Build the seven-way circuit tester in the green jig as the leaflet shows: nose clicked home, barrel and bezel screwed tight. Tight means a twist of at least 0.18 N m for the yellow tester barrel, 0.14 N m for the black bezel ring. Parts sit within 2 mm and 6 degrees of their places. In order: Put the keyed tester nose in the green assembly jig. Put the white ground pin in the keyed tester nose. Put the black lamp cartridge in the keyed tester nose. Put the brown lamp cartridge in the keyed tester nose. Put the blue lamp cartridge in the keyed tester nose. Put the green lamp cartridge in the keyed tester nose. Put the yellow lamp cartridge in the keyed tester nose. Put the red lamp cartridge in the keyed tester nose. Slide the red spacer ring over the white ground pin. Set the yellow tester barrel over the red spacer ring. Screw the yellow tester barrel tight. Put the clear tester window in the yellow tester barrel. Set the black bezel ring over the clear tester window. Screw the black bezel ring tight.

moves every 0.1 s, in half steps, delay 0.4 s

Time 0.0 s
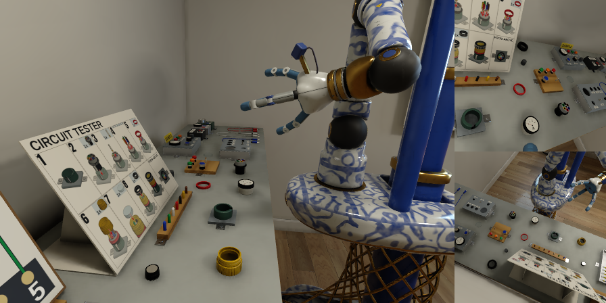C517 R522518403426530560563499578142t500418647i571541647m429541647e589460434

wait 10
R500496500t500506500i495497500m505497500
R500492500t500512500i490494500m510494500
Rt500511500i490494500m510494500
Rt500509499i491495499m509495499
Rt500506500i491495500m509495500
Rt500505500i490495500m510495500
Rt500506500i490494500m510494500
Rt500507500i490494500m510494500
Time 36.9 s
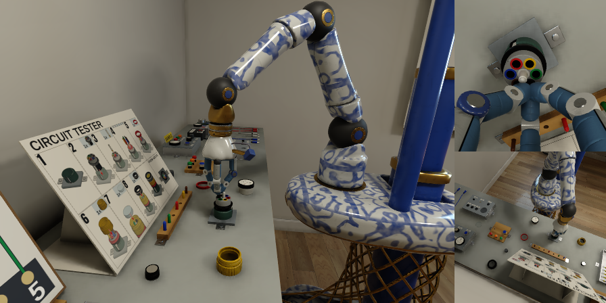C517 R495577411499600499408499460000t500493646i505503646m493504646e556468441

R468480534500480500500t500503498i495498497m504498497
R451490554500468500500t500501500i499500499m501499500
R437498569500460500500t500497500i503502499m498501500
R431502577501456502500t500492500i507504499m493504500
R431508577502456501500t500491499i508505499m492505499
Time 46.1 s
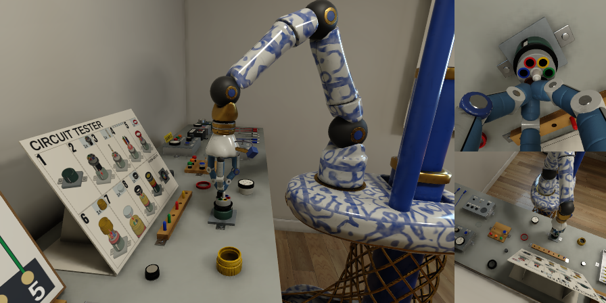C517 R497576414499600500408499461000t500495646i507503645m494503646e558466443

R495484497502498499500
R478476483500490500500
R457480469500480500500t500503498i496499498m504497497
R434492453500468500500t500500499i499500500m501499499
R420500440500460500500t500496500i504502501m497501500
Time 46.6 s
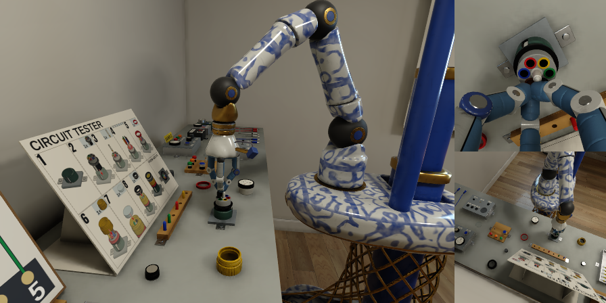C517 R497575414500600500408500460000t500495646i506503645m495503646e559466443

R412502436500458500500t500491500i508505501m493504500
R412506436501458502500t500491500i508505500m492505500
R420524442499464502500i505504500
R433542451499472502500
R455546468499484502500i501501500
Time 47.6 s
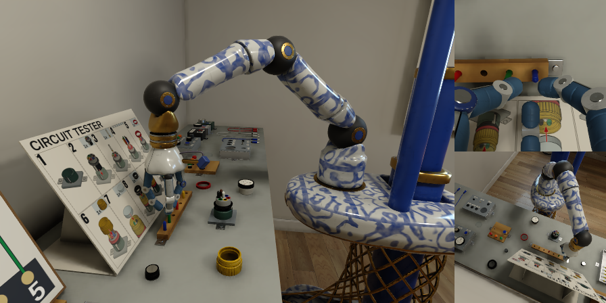C517 R464581390501600500440500420018t500483647i515509646m485509647e529492430

R501512502
R502524501
R502526501
R502522499t500503500i498499500m502499500
R500514500t500506500i496498500m504498500
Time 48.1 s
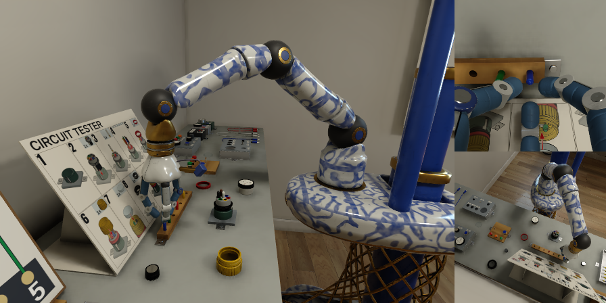C517 R463583389500600500440499420019t500483647i515509646m485509647e528493430

hold
Rt500506500i496497500m504497500
Rt500506500i496497500m504497500
Rt500506500i496497500m504497500
Rt500501500i498499500m505497500
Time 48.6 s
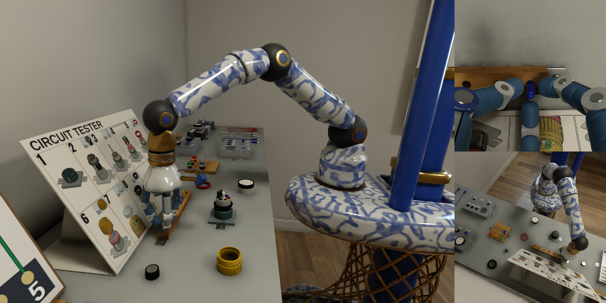C517 R463589389500600500440499420013t500487647i513508647m487508647e527494430

Rt500504497i495497497m505497497
Rt500507495i490494494m509495494
Rt500511493i487493491m512493491
R500496500t500510495m512494492
R502480499
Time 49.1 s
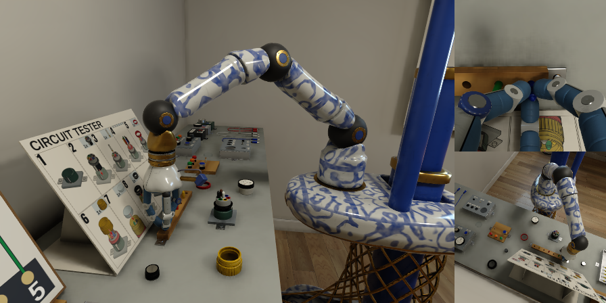C517 R463589389500600500440499420005t500491647i510506647m491505648e528494430

R502458501i488493493
R508434506
R518420511502502499500
R539426526502512499500
R563444542500524500500
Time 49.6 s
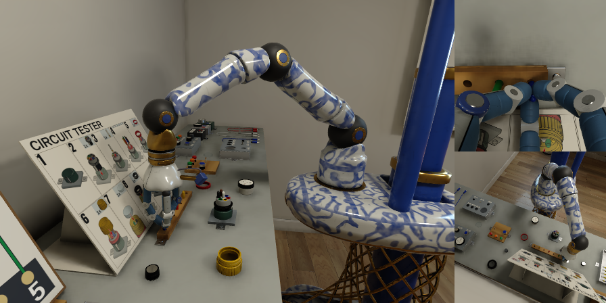C517 R464586389500600500440499420002t500493646i509505646m491504646e529492430

R581470555499532498500
R589490561499538498500
R592498563499542498500
R591500561501542498500
R581504553501536498500
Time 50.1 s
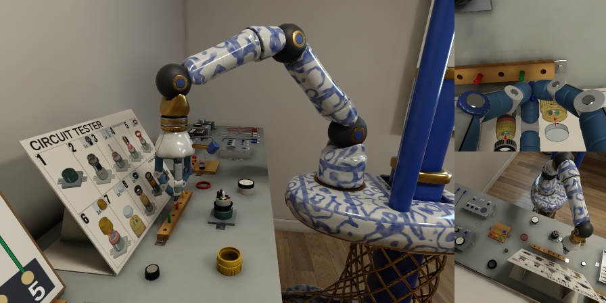C517 R474568396499600500431499428002t500493646i509505646m491505646e543476437

R563510542501526498500
R535524525501516498500
R511532509
R502522499
R502506499
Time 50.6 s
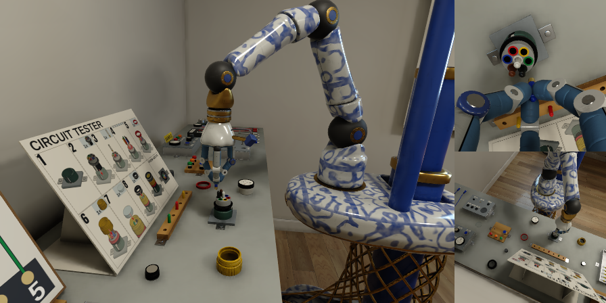C517 R498568412499600500410499456002t500493646i509505646m491505646e563464443

hold
hold
R500504500
R500508500
R500510500
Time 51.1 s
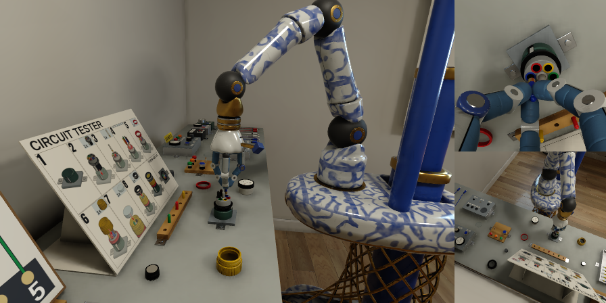C517 R501573414500600500408500461002t500493646i509505646m491505646e562465443

R500510500
R500508500
R501508502
Rm512495493
hold
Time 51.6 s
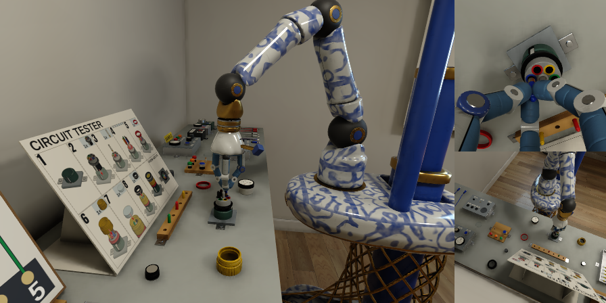C517 R501575414500600500408500461002t500493646i509505646m491505646e561465443

hold
R500500500
hold
hold
hold
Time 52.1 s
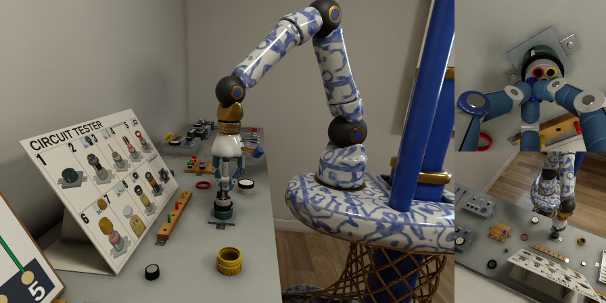C517 R501576414500600500408500461002t500493646i509505646m492505646e561465443

R500500500
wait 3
Rt500506497i491495495m509497496
Rt500502499i497498499m503499499
Rt500499500i501500500m499500500
Rt500499500i501501500m499500500
Rt500498500i502501500m499501500
Rt500498500i502501500m498501500
Rt500497500i503502500m497502500
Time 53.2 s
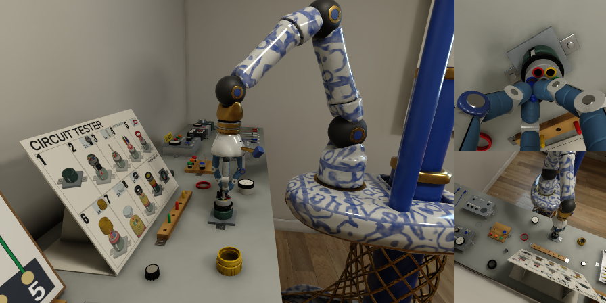C517 R501576414500600500408500461004t500493646i510506647m491505647e561465443

hold
Ri503502500m500500499
hold
R500498500
R500492500i501502500
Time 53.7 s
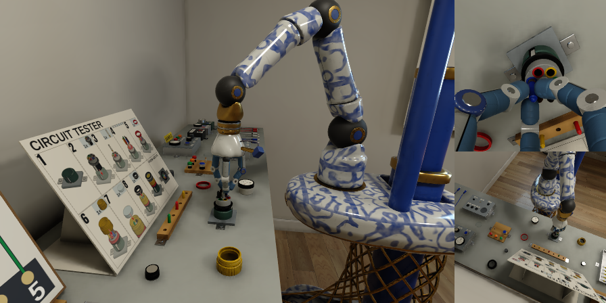C517 R501576414500600500408500461010t500489647i512507646m488507647e561465443

R498486499t500503500i499500501m501499501
R498482499t500505500i497498501m503499501
R500484500m503498501
R500490500t500505500i495497500m504498500
R500498500i494497500m505497500
R500506500m505497500
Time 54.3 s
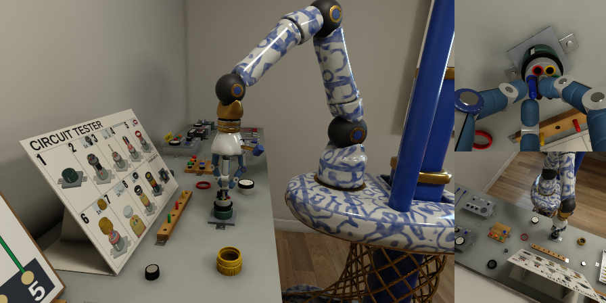C517 R500574414500600500408500461011t500490647i514508647m489506646e562465443

R500512500i494497499m505497499
R500514500t500503499i497498498m503498498
R500518500t500506497i492495495m507495495
R501520502
R501522502
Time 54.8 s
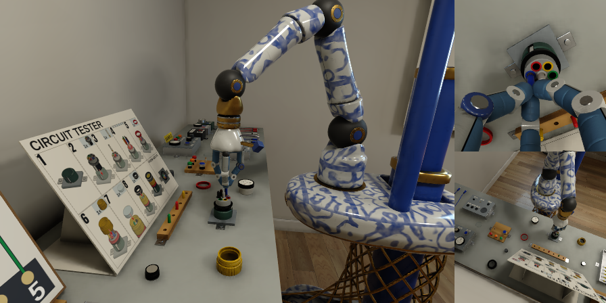C517 R500573414500600500408500461000t500495647i508505648m494504648e562465443

R500524500
R500524500
R498522501
R498522501
hold
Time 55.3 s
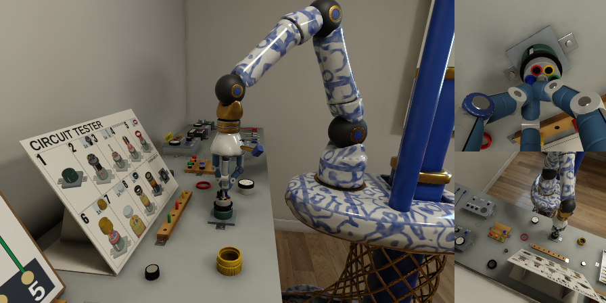C517 R501576414500600500408500461000t500496646i508504647m494504647e560465443

hold
hold
R498502499
R493484498499498498500
R476476490498490501500
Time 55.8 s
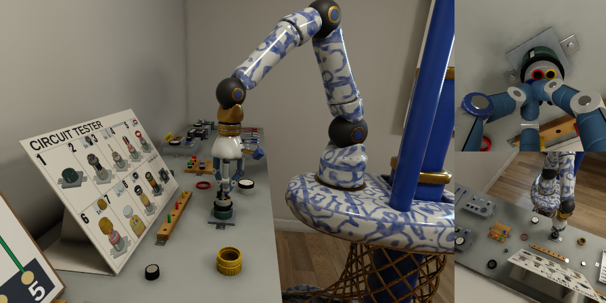C517 R501577414499600500408499461000t500496646i508503646m494503646e560466443

R457478481500480500500t500503497i497499498m505497497
R431490471500468500500t500500499i499500500m501499499
R411500462500460500500t500496500i503502501m497501500
R406502457501456502500t500492500i508505500m493504500
R406506457501458502500t500490500i509505500m492505500
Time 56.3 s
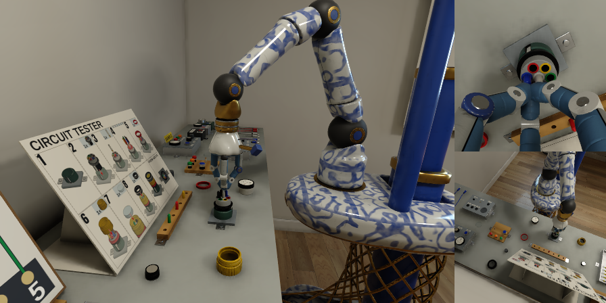C517 R497573412500600500410499456000t500495647i506503646m494503646e558467443

R415526460499464502500i506504500
R430544469499474502500t500496500
R454546480499486502500
R476538490
R491520497
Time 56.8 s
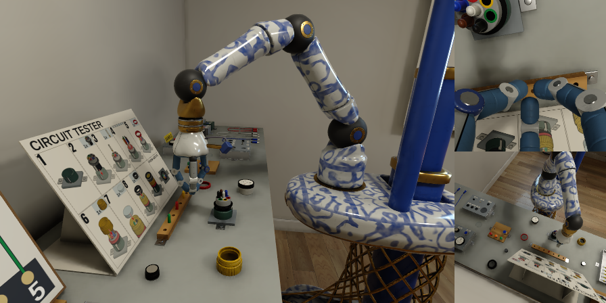C517 R473574402501600500433500426014t500485647i514508646m487507647e537481438

R498506499
hold
hold
R501512502
R500524500502500499500
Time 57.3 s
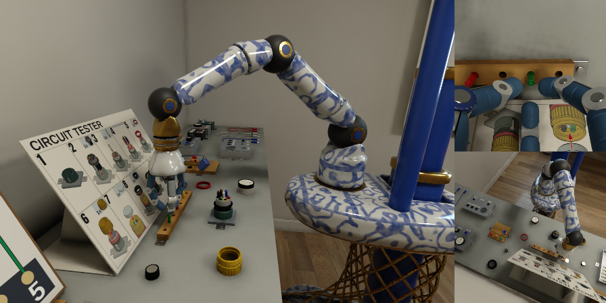C517 R464583398500600499440499420019t500483647i515509647m485509647e530489435

R500528500
R502524499t500503500i498498500m503498500
R502514499t500505500i496497500m505497500
Rt500505500
Rt500505500i495498500m505497500
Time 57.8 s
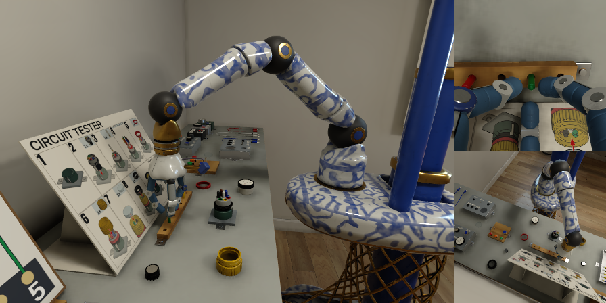C517 R464587398500600500440500420019t500483647i515509647m485509647e529490434

Rt500505500i495498500m505497500
Rt500505500i495498500m505497500
Rt500501499i499499499m502499499
Rt500504497i494496496m507496495
Rt500508495i490494493m511494492
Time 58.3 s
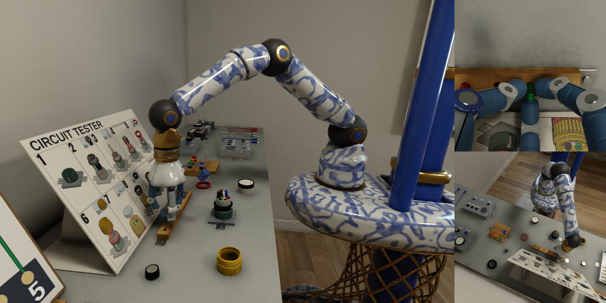C517 R465589398500600500440500420006t500489647i510506647m490505647e529491434

Rt500510495i487493492m513493492
R501496502
R501482502
R500466500
R506448500
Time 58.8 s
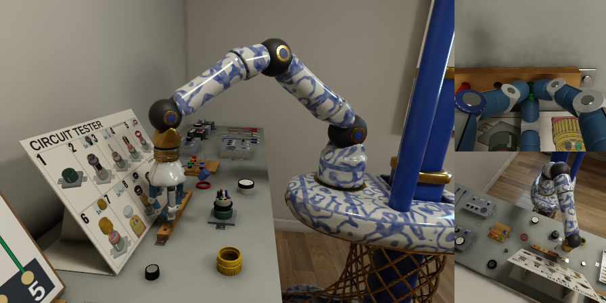C517 R465589398500600500440500420003t500491646i509505646m492504646e529491434

R514434504
R529428512500508500500
R544432516500518500500
R567456522500530500500
R586482529499542498500
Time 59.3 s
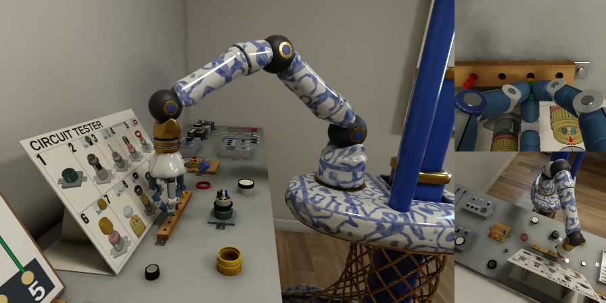C517 R466578398500600500440500420003t500491646i509505646m492504646e533486436

R591494531499546498500
R586498531501544498500
R572506525501536498500
R551514518499528498500
R526524511
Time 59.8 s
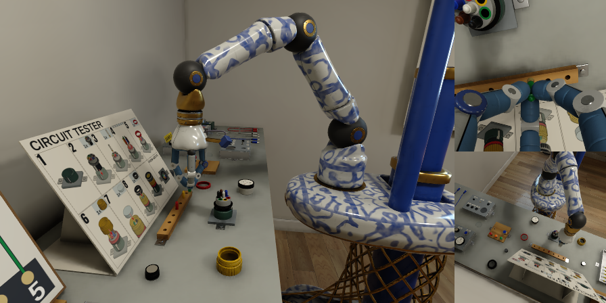C517 R482568404499600500421499439003t500491646i509505646m492504646e551471440

R509528503499504498500
R502520499
hold
hold
hold
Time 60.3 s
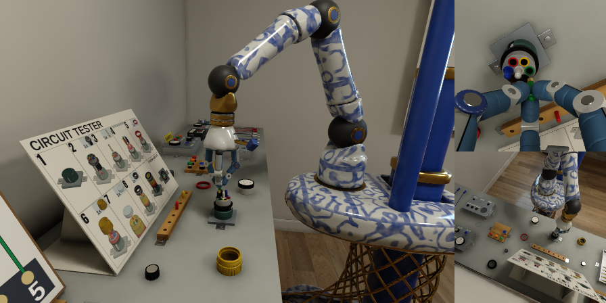C517 R497572409499600500408499460003t500491646i509505646m492504646e559466441

R498502499
R499506498
R500508500
R500508500
R500508500
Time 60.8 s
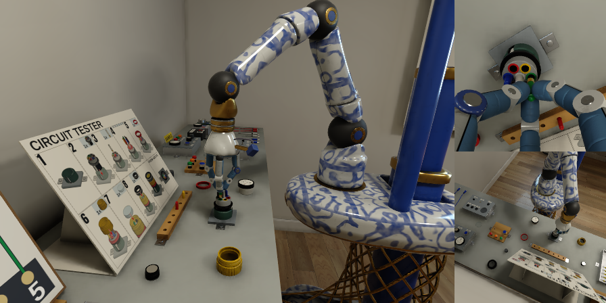C517 R497573409500600500408500461003t500491646i509505646m492504646e558467441

R500508500
hold
hold
hold
R500500500
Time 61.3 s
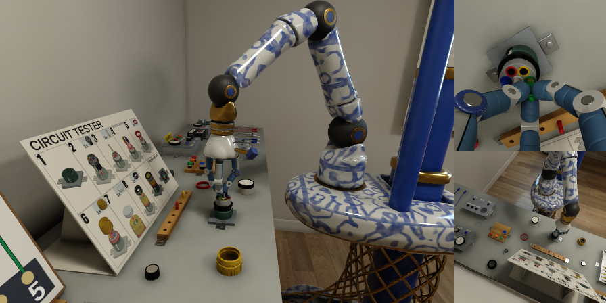C517 R497575408500600500408500461003t500491646i509505646m492504646e557467441

hold
hold
hold
Rt500505497i492496496m507496496
Rt500501499i499499499m501499499
Rt500499500i501500500m499500500
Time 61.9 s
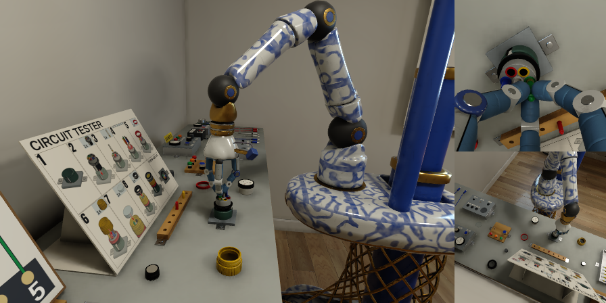C517 R497575408500600500408500461003t500491646i509505646m492504646e557467441

Rt500499500i501501500m499501500
Rt500498500i501501500m498501500
Rt500497500i502501500m498501500
Rt500497500i502501500m497501500
Rt500496501m497501500
